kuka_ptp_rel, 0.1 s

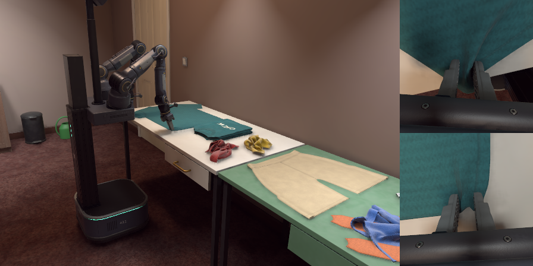R joints -19 66 -41 127 -31 -31 33, 394 -242 797, 34 0 -94, 0 -100 0, 19. L joints -17 62 -38 134 -49 -17 26, 285 238 794, 0 0 -100, -34 -94 0, 18. Torso joints 588. Base. Camera -593 -2051 1491, 53 78 -33, 83 -56 2

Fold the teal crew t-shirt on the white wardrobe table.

R: GRIP(12.3)
L: GRIP(12.2)
